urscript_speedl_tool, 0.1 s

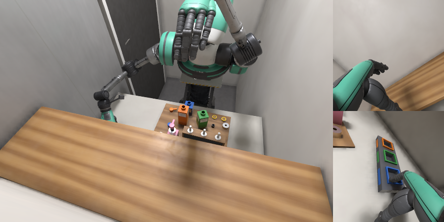R -358 817 516, 1 100 -3, 24 -3 -97, 96, tips 15 -10 123, 22 100 126, 4 106 124, -10 40 66, -22 39 59. L 27 231 357, -14 87 -47, 24 49 84, 96, tips 15 12 123, 21 -106 124, 4 -106 125, -13 -107 122, -28 -104 102. Base. Camera 855, -6 78 62, 100 8 0

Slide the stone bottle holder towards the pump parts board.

speedl(in_tool([0.081, -0.139, -0.005, 0.00, 0.00, 0.00]), a=5) # right
rq_move(36) # right
set_thumb([0.000, 0.000, 0.000]) # right
set_index([0.001, 0.012, 0.001]) # right
set_middle([0.000, -0.015, 0.001]) # right
set_ring([0.000, 0.000, 0.000]) # right
set_little([0.000, 0.000, 0.000]) # right
speedl(in_tool([0.000, 0.000, 0.000, 0.00, 0.00, 0.00]), a=5) # left
rq_move(0) # left
set_thumb([0.000, 0.000, 0.000]) # left
set_index([0.000, 0.000, 0.000]) # left
set_middle([0.000, 0.000, 0.000]) # left
set_ring([0.000, 0.000, 0.000]) # left
set_little([0.000, 0.000, 0.000]) # left
set_base([0.000, 0.000, 0.00])
